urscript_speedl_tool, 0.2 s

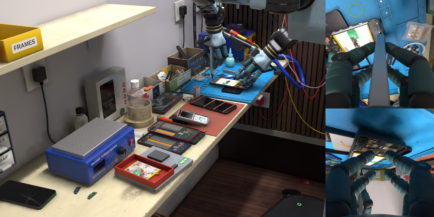R 277 601 1543, -71 70 6, -8 0 -100, 14, tips 19 -15 131, 19 15 131, -19 15 131, -19 -15 131. L 186 562 1622, 7 100 4, -65 2 76, 7, tips 18 12 131, 19 -11 131, -19 -5 130, -19 5 130. Base. Camera 645, -2 42 91, 100 5 0

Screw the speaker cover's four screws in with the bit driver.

speedl(in_tool([0.000, 0.000, 0.000, 0.00, 0.00, 0.00]), a=5) # right
rq_move(199) # right
set_thumb([0.000, 0.000, 0.000]) # right
set_index([0.000, 0.000, 0.000]) # right
set_middle([0.000, 0.000, 0.000]) # right
set_ring([0.000, 0.000, 0.000]) # right
speedl(in_tool([0.012, 0.043, 0.003, -0.18, -0.05, -2.22]), a=5) # left
rq_move(255) # left
set_thumb([0.000, 0.000, 0.000]) # left
set_index([0.000, 0.000, 0.000]) # left
set_middle([0.000, 0.000, 0.000]) # left
set_ring([0.000, 0.000, 0.000]) # left
set_base([0.000, 0.000, 0.00])
